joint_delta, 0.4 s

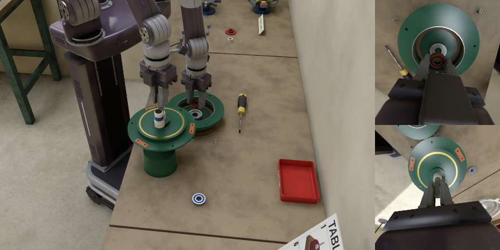R joints 12 15 30 93 0 43 80, 440 -268 255, 0 0 -100, 100 -2 0, 16. L joints -33 53 10 96 -1 21 -55, 411 -41 86, 0 0 -100, -100 -2 0, 39. Torso joints 791. Base. Camera 1015 -925 944, -44 60 -67, 81 58 -1

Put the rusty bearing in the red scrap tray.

R499495496501499508501484 L600438525571500468434490 B500500500
